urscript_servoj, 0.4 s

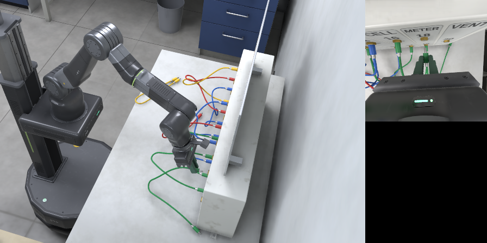R joints 18 45 57 8 57 -22, 703 -251 1008, 38 0 -92, 1 -100 0, 12. Torso joints 430. Base. Camera 805 -1040 2190, -13 64 -76, 96 27 6
servoj([0.3189, 0.7820, 1.0035, 0.1474, 0.9880, -0.3843])
rq_move(227)
set_torso([0.430])
set_base([0.000, 0.000, 0.0000])

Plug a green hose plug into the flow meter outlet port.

servoj([0.3116, 0.7974, 0.9743, 0.1396, 1.0008, -0.3632])
rq_move(254)
set_base([0.000, 0.000, -0.0002])
